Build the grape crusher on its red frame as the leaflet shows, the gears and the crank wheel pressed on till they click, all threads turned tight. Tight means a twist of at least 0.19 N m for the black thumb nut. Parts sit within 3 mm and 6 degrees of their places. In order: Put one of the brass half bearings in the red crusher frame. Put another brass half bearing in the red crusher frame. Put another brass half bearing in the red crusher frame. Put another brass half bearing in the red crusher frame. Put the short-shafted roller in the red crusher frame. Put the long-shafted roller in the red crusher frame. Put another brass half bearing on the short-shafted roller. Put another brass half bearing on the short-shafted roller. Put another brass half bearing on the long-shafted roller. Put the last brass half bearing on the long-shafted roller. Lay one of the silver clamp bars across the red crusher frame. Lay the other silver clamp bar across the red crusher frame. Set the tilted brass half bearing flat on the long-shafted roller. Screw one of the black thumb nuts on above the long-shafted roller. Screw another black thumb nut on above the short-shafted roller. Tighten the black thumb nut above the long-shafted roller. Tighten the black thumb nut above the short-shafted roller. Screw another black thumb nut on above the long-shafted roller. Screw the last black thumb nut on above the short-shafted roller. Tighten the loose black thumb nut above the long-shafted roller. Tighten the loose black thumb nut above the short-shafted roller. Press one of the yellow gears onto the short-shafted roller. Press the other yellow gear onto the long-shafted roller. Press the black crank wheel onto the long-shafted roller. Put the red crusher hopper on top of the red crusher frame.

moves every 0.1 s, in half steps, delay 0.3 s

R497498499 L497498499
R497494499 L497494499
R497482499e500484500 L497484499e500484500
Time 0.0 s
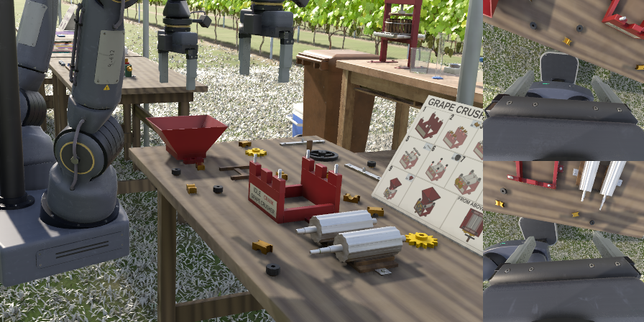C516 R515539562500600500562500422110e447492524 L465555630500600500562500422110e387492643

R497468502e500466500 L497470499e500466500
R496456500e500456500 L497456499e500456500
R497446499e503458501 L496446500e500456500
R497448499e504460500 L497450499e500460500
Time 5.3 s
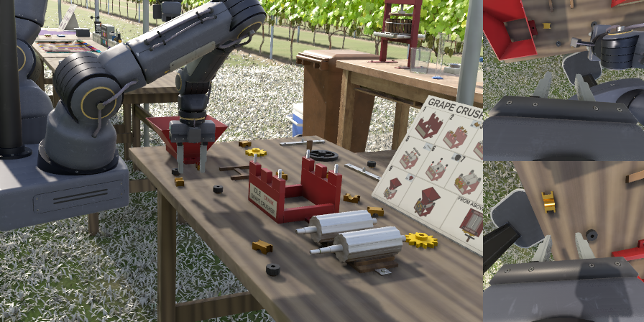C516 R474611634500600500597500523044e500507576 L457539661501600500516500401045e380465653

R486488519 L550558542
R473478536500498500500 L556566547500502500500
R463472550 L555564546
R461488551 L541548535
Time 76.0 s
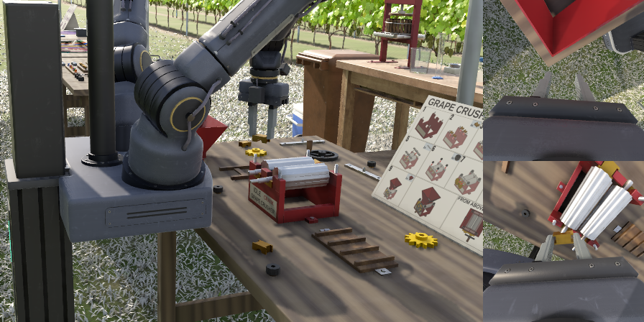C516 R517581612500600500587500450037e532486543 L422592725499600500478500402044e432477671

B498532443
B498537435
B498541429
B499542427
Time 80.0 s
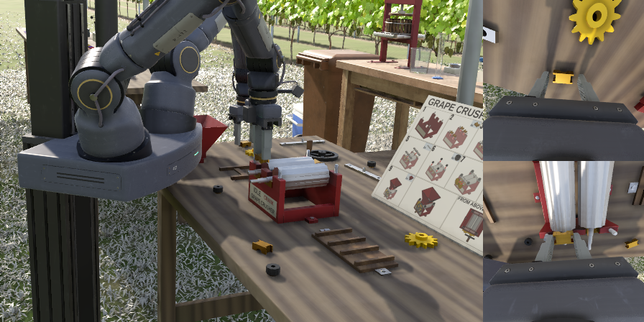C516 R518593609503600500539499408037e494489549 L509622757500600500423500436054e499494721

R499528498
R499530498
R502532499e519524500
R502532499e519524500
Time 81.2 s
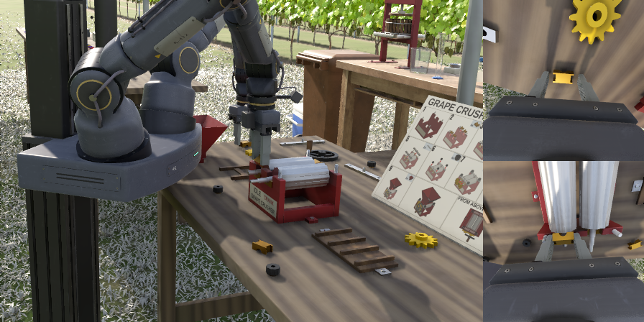C516 R517596609503600500539499408037e495492549 L509622757500600500423500436054e499495721

hold
hold
hold
R502502499
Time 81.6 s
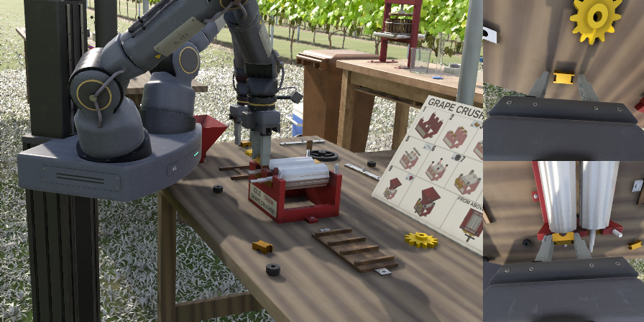C516 R517596609502600500539499408037e495492549 L510622757500600500423500436054e499495720

R502486499
R502470499
R497464499
R496474498
R497488499
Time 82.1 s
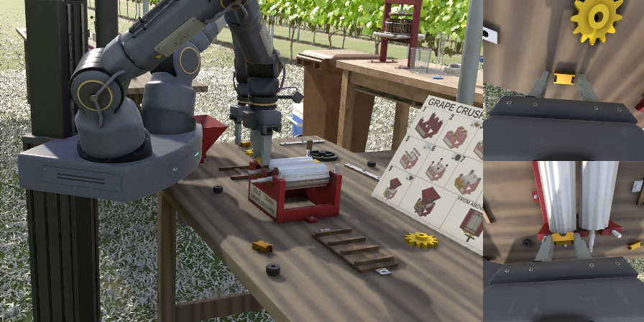C516 R518595609502600500539500408037e495491548 L510622757500600500423500436054e499495720

R497496499
R497498499
hold
hold
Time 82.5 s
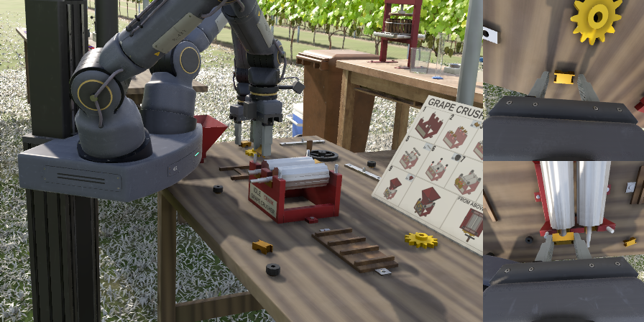C516 R518590609502600500539500408037e493489547 L510622757500600500423500436054e499494720

R497484499500496500500
R496468500496492500500
R490462514485480502500
R482464535477464505500
R471488566471452511500
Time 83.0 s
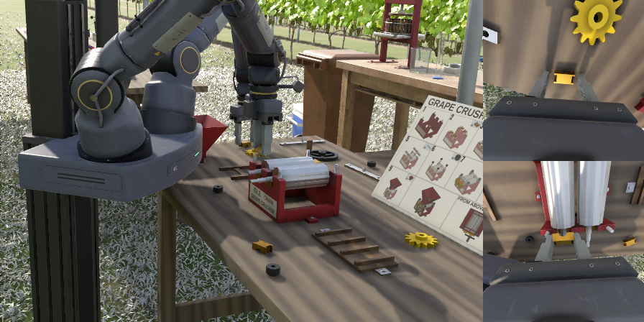C516 R518588609502600501540500408037e492488547 L510622757500600500423500436054e499494720

R462516589466446514500e549544630
R460550587464442518500
R467576564465442523500
R478598533465444527500
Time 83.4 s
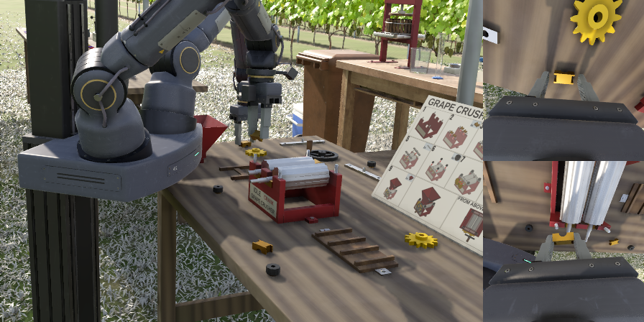C516 R515582617499599485561489422037e495489559 L510622757500600500423500436054e499495720

R488612510467446530500
R496602498474458526500e517602572
R497588495481468522500
R497564495488480515500
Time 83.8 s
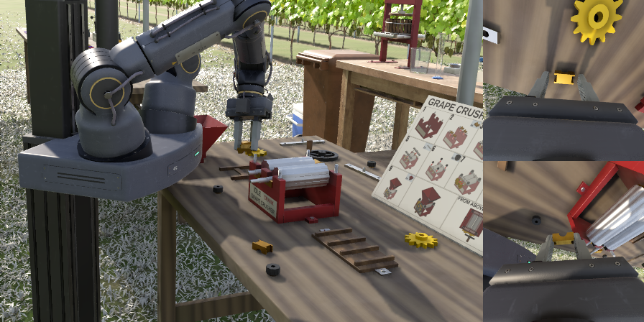C516 R508598632494590457591487460037e504506589 L510622757500600500423500436054e499494720

R498538497495490508500
R499518498
hold
hold
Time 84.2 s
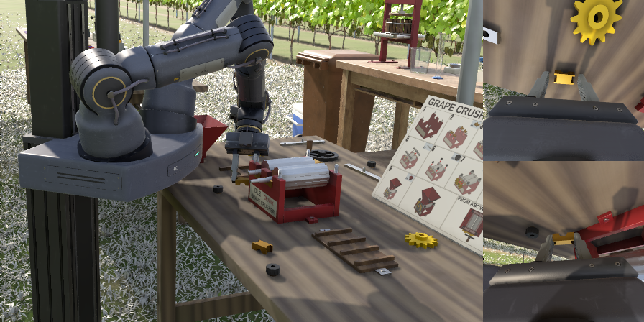C516 R508617631492581441599499485037e506525602 L510622757500600500423500436054e499494720

R497498499
R497500499
R497504499
R499508498
R499508498
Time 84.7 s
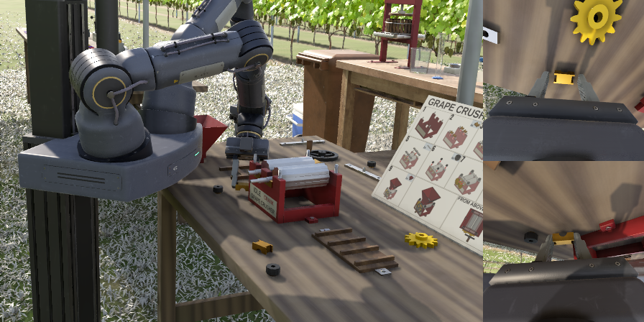C516 R508620631492580441599500487037e507526603 L510622757500600500423500436054e499494720

R497506499
R497504499
hold
R499500498
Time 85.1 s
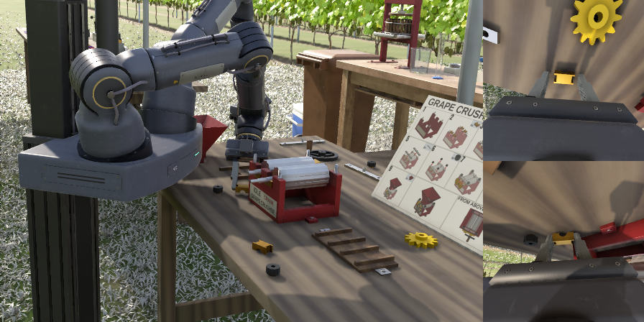C516 R508621631492580441599500487037e507528603 L510622757500600500423500436054e499494720

hold
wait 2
R497498499499500498517
hold
hold
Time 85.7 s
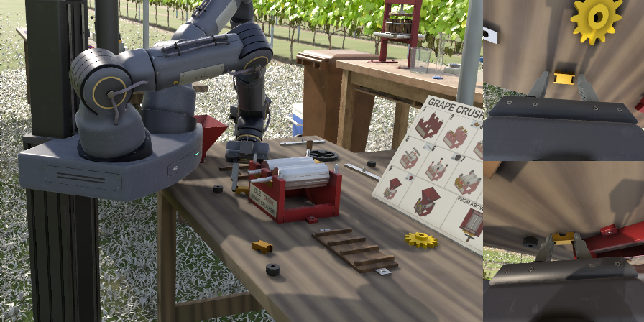C516 R508622631492580441599500487037e507528603 L510622757500600500423500436054e499494720

hold
hold
hold
R498492504
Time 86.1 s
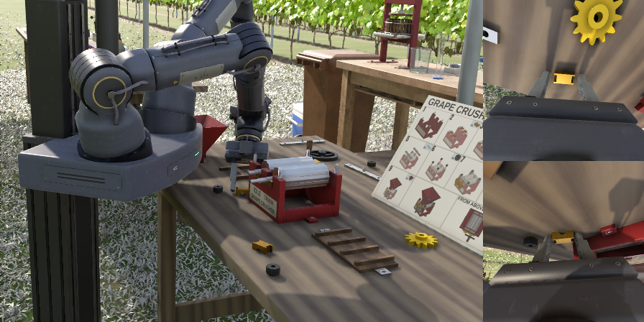C516 R508622632493580441599499487051e506528604 L510622757500600500423500436054e499494720

R499482513
R500460522509500499500
R502436529525500498500e504448465
R502420522544500495500e511424417
R499420503562500494500e512410367
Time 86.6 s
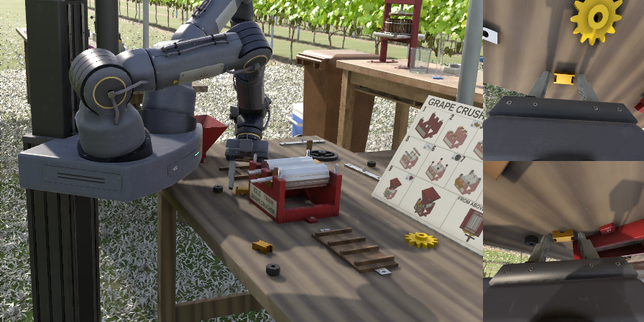C516 R508621633493580441599499487054e506527604 L510622757500600500423500436054e499494720

R495454482566500491500e510434349
R496506467558500491500
R493538471542500495500
R495542484523500499500
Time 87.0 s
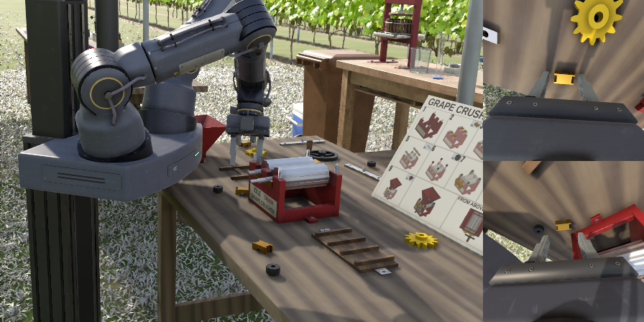C516 R509605637496595468599500487054e507512587 L510622757500600500423500436054e499494720

R496528498
R497512499
hold
hold
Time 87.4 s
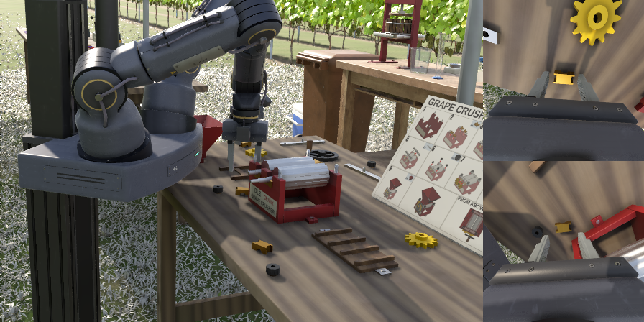C516 R508610632500600500599500487054e509510566 L510622757500600500423500436054e499494720

hold
hold
R497508499500498500500
R498518501
R500532500502496499500
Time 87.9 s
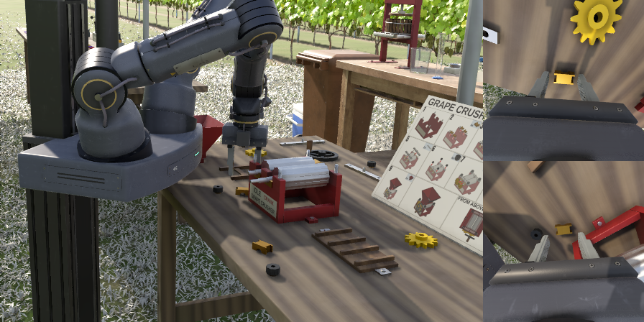C516 R508612632500600500599500487054e509511566 L510622757500600500423500436054e499494720

R500540500502494499500
R499536498
R499524498e507520507
R497510499e504512502
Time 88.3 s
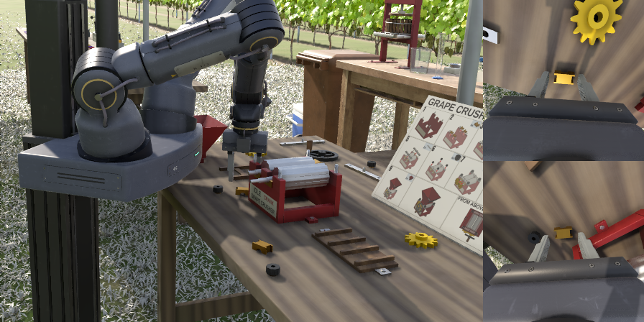C516 R508617632500600500599500490054e510513567 L510622757500600500423500436054e499494720

Re501504502
hold
hold
R498500497500500500460
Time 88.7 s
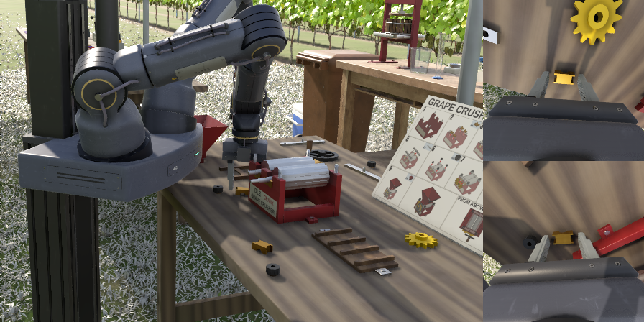C516 R508622632500600501600500491054e512517569 L510622757500600500423500436054e499494720

R499500498500500500460
R497498499500500500460
R497498499
hold
R499500498499500498461
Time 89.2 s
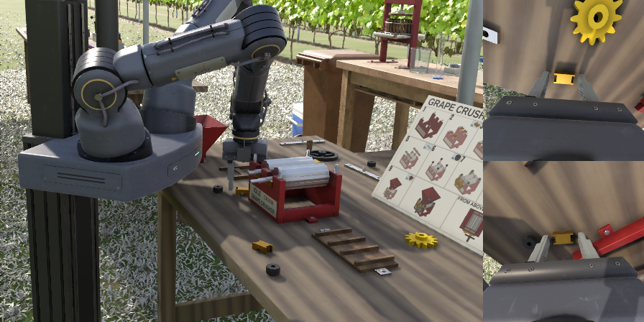C516 R508622632500600500600500491054e512517569 L510622757500600500423500436054e499494720

R499496498
R499484498
R497468499500504500500
R497442499500516500500
